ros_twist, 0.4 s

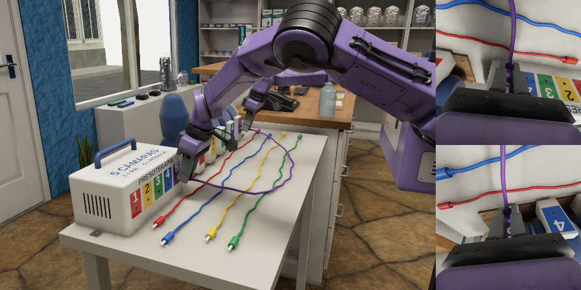R 569 -410 64, 32 -3 -95, 9 100 0, 14. L 611 106 64, 32 -3 -95, 9 100 0, 14. Base. Camera 276 877 428, 29 -90 -32, -95 -30 0

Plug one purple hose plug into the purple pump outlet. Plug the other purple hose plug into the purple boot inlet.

right_twist: {linear: {x: -0.018, y: 0.003, z: 0.016}, angular: {x: 0.00, y: 0.04, z: 0.00}}
right_gripper: {position: 0.000}
left_twist: {linear: {x: -0.019, y: 0.003, z: 0.015}, angular: {x: 0.00, y: 0.03, z: 0.01}}
left_gripper: {position: 0.000}
cmd_vel: {linear: {x: -0.001, y: 0.000}, angular: {z: 0.000}}
